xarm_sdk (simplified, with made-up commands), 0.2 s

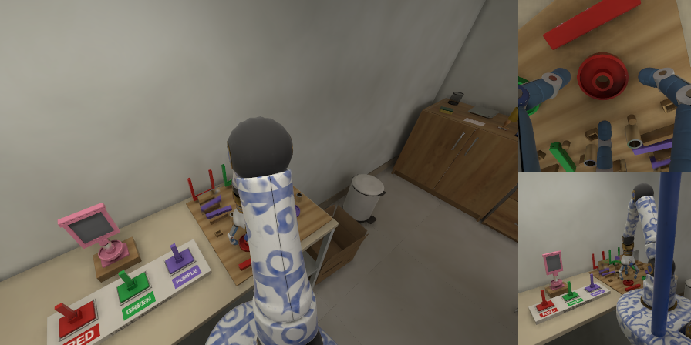R 416 -141 925, 0 0 -100, 87 49 0, 82, tips 0 -49 147, 43 25 147, -42 24 146. Base. Camera 9 101 1618, 62 -45 -65, -59 -81 0
arm.set_servo_cartesian([415.6, -140.7, 925.2, 179.9, 0.3, 119.4])
arm.set_gripper_position(493)
arm.move_thumb(0.0, -49.5, 146.7)
arm.move_index(42.9, 24.6, 147.0)
arm.move_middle(-42.1, 24.4, 146.3)
base.move(0.0, 0.0, 0.0)

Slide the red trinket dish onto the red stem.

arm.set_servo_cartesian([414.8, -141.9, 916.5, 179.9, 0.3, 119.4])
arm.set_gripper_position(498)
arm.move_thumb(0.0, -49.8, 146.7)
arm.move_index(42.8, 24.5, 147.0)
arm.move_middle(-42.4, 24.6, 146.3)
base.move(0.0, -0.2, 0.0)
